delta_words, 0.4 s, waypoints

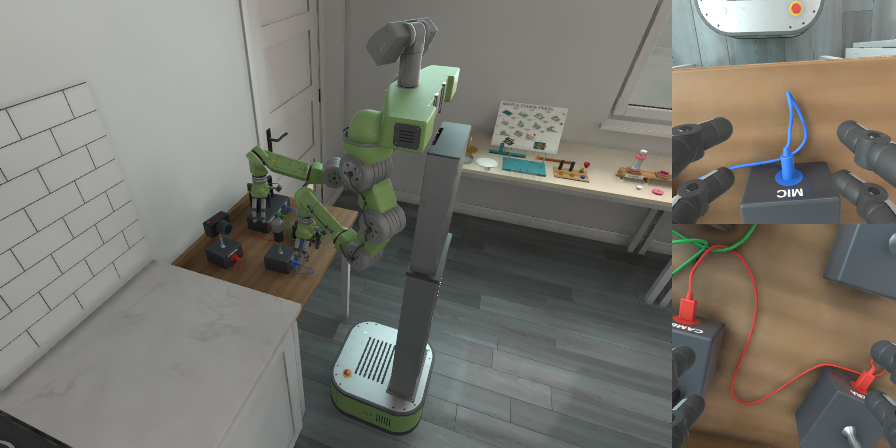R -316 930 1337, -4 100 -5, -4 -5 -100, 111, tips 18 -64 147, 18 64 147, -18 63 147, -18 -63 147. L -111 996 1162, 0 100 0, -44 0 -90, 66, tips 18 41 147, 18 -41 147, -18 -41 146, -18 41 147. Base. Camera 1111, 0 60 80, 100 0 0

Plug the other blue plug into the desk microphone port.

R right 0 open 1t500500500i500500500m500500500r500500500 L right 11 up 12 near 2 tipnear 1 tipright 2 open 1t500501500i500499500m500500500r500500500 B500500500
